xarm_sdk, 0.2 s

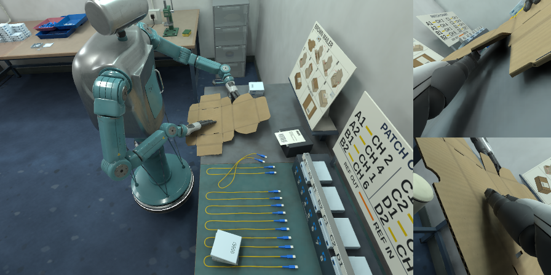R 347 -72 760, 34 9 -94, 74 58 33, 32, tips 55 104 74, 27 146 94, 5 156 98. L 546 191 767, 20 -43 -88, -31 82 -48, 30, tips 56 -104 75, 26 -144 96, 4 -153 102. Base. Camera 456 -878 1621, -7 68 -73, 100 2 -7
right.set_servo_cartesian([346.6, -72.5, 759.6, 160.7, 7.5, 125.4])
right.set_gripper_position(285)
right.move_thumb(55.0, 103.8, 74.2)
right.move_index(26.9, 145.6, 94.2)
right.move_middle(4.6, 156.3, 98.5)
left.set_servo_cartesian([546.0, 190.5, 766.8, -151.5, 2.0, -158.4])
left.set_gripper_position(265)
left.move_thumb(55.7, -103.7, 74.9)
left.move_index(26.4, -144.2, 96.4)
left.move_middle(4.4, -153.0, 102.0)
base.move(0.0, 0.0, 0.0)

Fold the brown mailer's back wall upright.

right.set_servo_cartesian([342.3, -75.3, 757.0, 167.9, 7.7, 125.9])
right.set_gripper_position(157)
right.move_thumb(55.1, 103.8, 74.1)
right.move_index(26.9, 142.1, 98.8)
right.move_middle(3.7, 152.2, 103.8)
left.set_servo_cartesian([547.0, 190.6, 767.9, -151.0, 1.9, -158.4])
left.move_thumb(56.1, -103.8, 74.4)
left.move_index(27.4, -144.2, 95.4)
left.move_middle(4.4, -153.6, 102.1)
base.move(-0.1, 0.0, 0.0)
